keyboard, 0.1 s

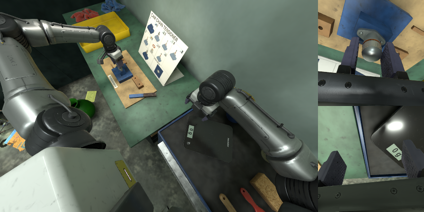R 170 437 179, 0 100 0, 63 0 -78, 94. L -264 517 529, 1 100 0, -76 1 64, 38. Base. Camera 638, 0 92 40, 100 0 0

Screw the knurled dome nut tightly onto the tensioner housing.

L> q4 z6
